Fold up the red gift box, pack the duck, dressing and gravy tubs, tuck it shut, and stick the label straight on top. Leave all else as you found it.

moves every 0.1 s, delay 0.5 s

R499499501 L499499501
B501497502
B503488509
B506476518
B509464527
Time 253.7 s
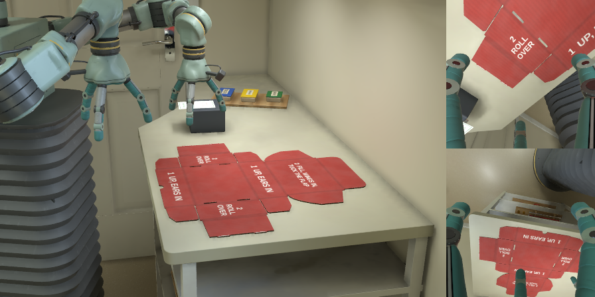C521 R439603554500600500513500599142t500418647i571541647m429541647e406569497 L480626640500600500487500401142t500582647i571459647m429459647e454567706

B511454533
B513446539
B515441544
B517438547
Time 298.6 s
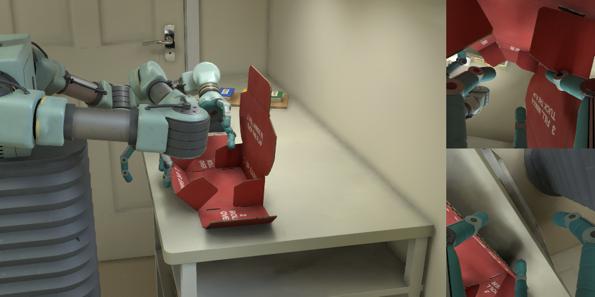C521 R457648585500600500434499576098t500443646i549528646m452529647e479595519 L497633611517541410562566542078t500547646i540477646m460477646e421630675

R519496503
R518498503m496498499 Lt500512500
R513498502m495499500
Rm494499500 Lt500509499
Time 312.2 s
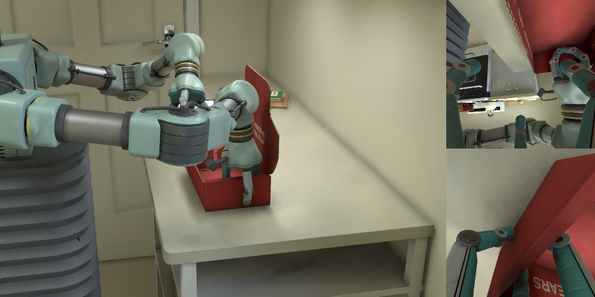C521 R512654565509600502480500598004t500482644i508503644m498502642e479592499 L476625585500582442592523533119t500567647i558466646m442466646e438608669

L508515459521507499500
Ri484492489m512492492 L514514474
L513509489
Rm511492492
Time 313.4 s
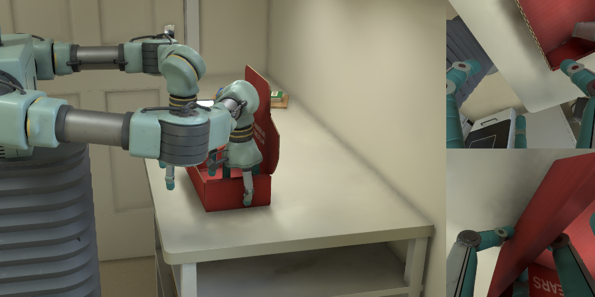C521 R512654565509600502480499598004t500482644i508503645m498503642e479591499 L476634556496600499598504522119t500567647i558466646m442466646e458583623

Rt500506497i490496494m506495496 L500509501
Rm506496497 L501508501
Rt500505498i491496495m505496497 L501510501
L501511501
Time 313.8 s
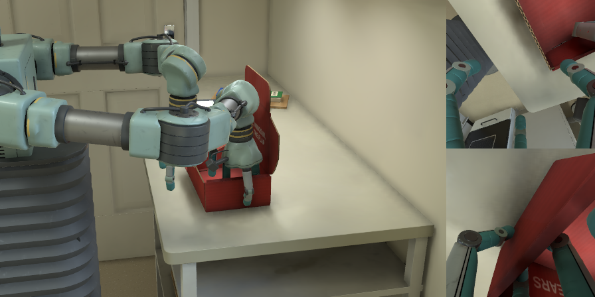C521 R512654565509600502480499598004t500482645i508503645m497503643e479591499 L476636556496600499597504522119t500567647i558466646m442466646e458584623

L501511501
Rm505496497 Lt500502500
Ri492497495 Lt500503500
Ri492497496 Lt500504500
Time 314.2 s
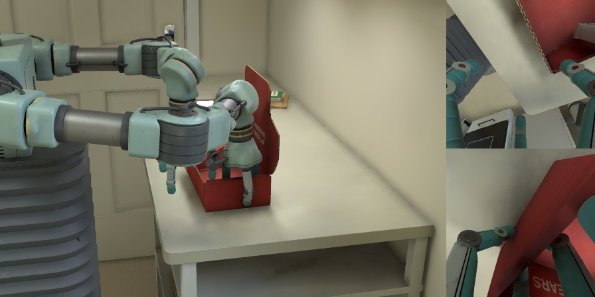C521 R512654565509600502480499598005t500482645i508503645m497503643e479592499 L476637556498600499597502523118t500566647i558466646m442466646e458585623

Rm504496498
Rt500502499i496498498m502498499 L500510502t500505501
Rt500499500i500500499m501500500 L500513502
Ri501500500m499500500 L501515502t500506501
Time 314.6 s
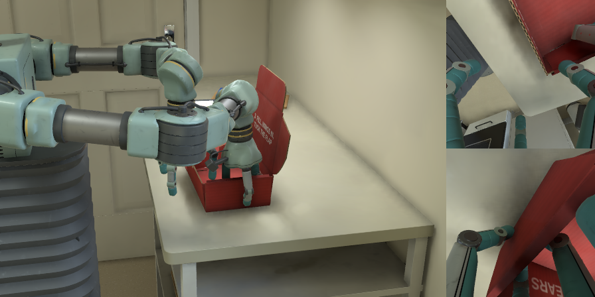C521 R512654565509600502480499598005t500482645i508503645m497503643e479592499 L477637556500600500597500524117t500565646i558466646m442466646e458585623

L502517502t500507500
L502517502
Lt500508500
hold
hold
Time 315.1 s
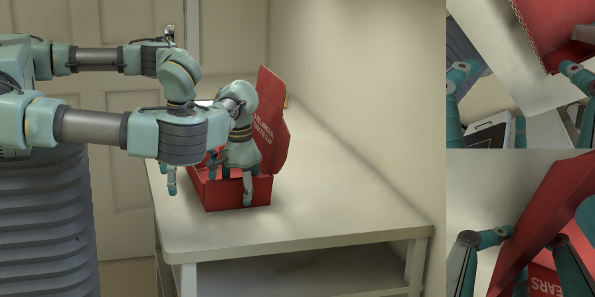C521 R511654565509600502480500598008t500480645i510504646m496503644e479592499 L476638556501600500597499524117t500565647i558466646m442466646e458586623

Rm501499499 Lt500509500
Rt500502499
R503501500 Lt500510500
Lt500511500
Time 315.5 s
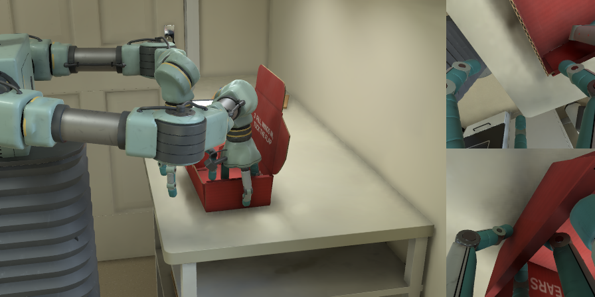C521 R511654565509600502480499598009t500480645i510504646m495504644e479592499 L477638556503600500597497524117t500565646i558466646m442466646e458586623

Rt500502499
Rm502499498 L500513502
Lt500498501
Lt500496501
Rt500500499i501501500m500500499 Lt500494501
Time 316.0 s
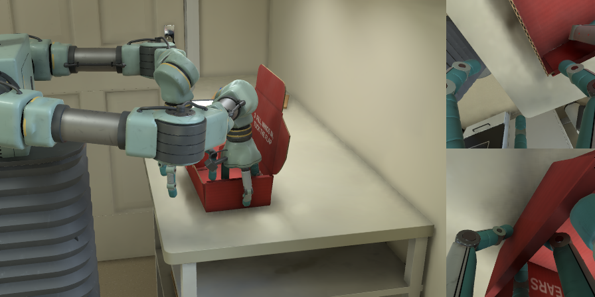C521 R512654565509600502480499598009t500480645i510504646m495504644e479592499 L477638556504600500597496524121t500571646i558466646m442466646e458586623

R502499501500499501500t500493501i509507500m488506501 Lt500492502
R504499502501497503500t500491501i510507500m483509502 L499513503t500491502
R505498503502497505500t500492502i509506501m484508503 Lt500490503
R504497503502498506500t500498501m491504503 Lt500489503
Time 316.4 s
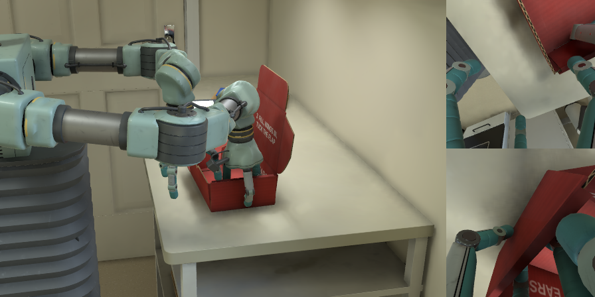C521 R512654565509600502480499598008t500480645i510504646m496504643e479592499 L477639556504600500597497523125t500576646i558466646m442466646e458586623

R502487502502499507500t500503501i502502501m497501502 Lt500488503
R501474501502500507500t500505500 Lt500486503
R502458499502500505500t500503500 Lt500485503
R501449499 Lt500484503
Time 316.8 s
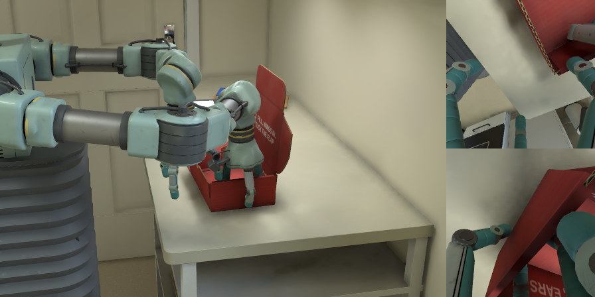C521 R513654565507600503478499598027t500473646i517509646m485510644e479592500 L478639556504600500597497523123t500575645i558466646m442466646e458586623

R501455494 Lt500484503
R502470489 Lt500483503
R502490487 Lt500482503
R501505492500500500500 Lt500481503
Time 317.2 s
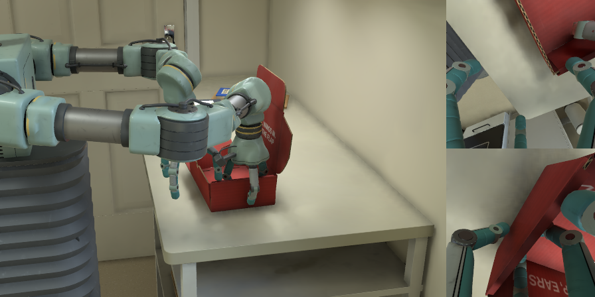C521 R513649566498600506477494597032t500475646i520511647m479512647e480588501 L478639556504600500597496523123t500573645i558466646m442466646e458586624

R500512497 Lt500480503
R500514500
R500512501 Lt500479503
R499512500 Lt500479503
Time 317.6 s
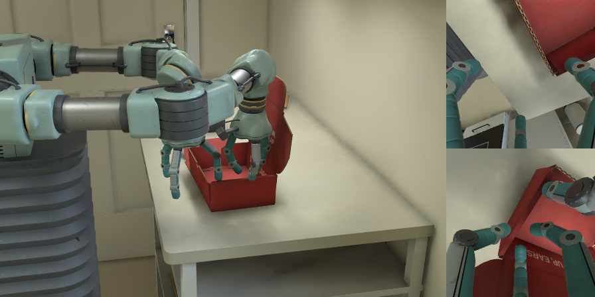C521 R514635563497600506477493597032t500476646i520512647m479512647e479580499 L478639556504600500597496523122t500572645i558466646m442466646e458586624

R499512499 Lt500478503
Rm498502503 Lt500477503
R498508498m497502504 L494508501
R498505498m496502504 L492501500t500476503
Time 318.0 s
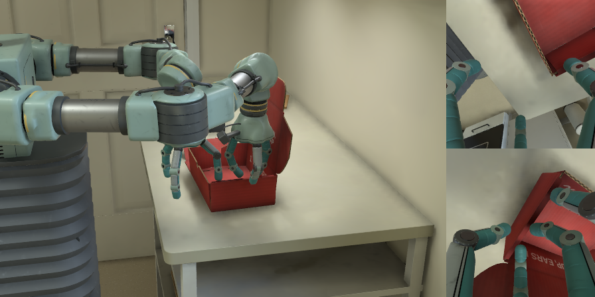C521 R515638562498600507477493597031t500476646i520512647m481511645e479582498 L479639556504600500597496523121t500571646i558466646m442466646e458586624

R498500498m495502505 L490495500t500476503
R497496499m495503505 L489489499t500477502
R497490499499500501500m494503505 L492483499t500493500
R498485500m493503503 L493480499t500500499
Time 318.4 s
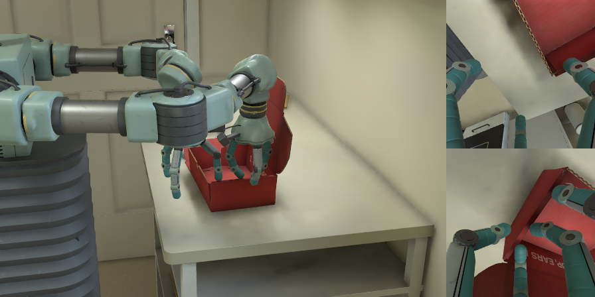C521 R515638563499600508477492597030t500476646i520512647m482511644e479582498 L479639556504600500597496523121t500571646i558466646m442466646e458586624

R498484500m499500499 L494483500t500513499
Rm502499498 L496490500t500516498
Rm503498498 Lt500514498
hold
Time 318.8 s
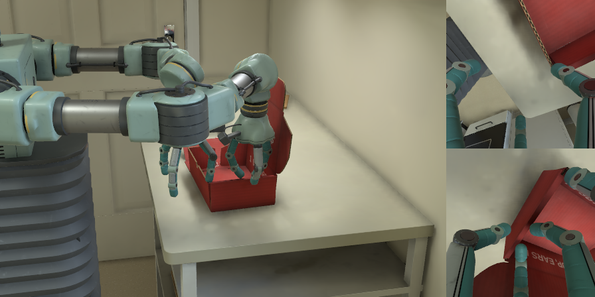C521 R515638562498600507477493597031t500476646i520512647m481512647e479581498 L476637556498600500597502523107t500551649i558466646m442466646e458584623

R499499501
hold
hold
hold
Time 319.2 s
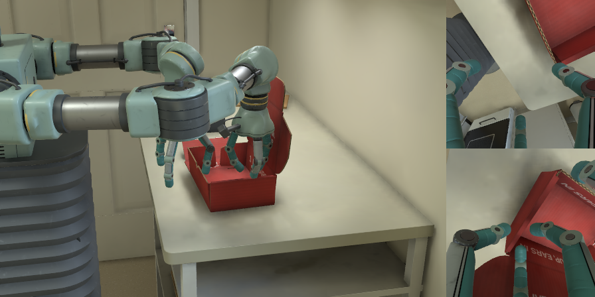C521 R514633562498600507477493597033t500476646i520512647m478513647e479579498 L475632556496600499597504523116t500564647i558466646m442466646e458582623

R496498501 L498499502
R496498502 L498499503
hold
R498498501
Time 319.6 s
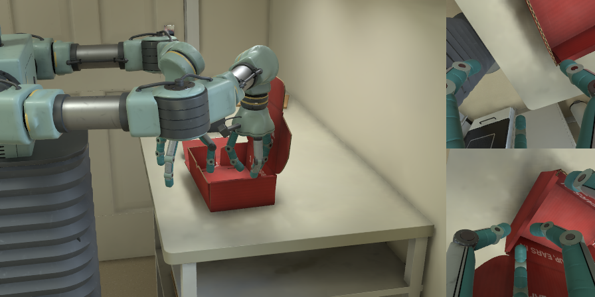C521 R515634562498600507477493597032t500476646i520512647m479512647e479579498 L475632556496600499597504523118t500567646i558466646m442466646e458582623

hold
hold
R498498500i501501500m499500500 L498498500t500499500i499501500m501501500
R497496500t500491500i508505500m492504500 L495492500t500487500i492505500m508505500
R495493500t500483500i515509500m485509500 L491486502t500485500i489506500m511506500
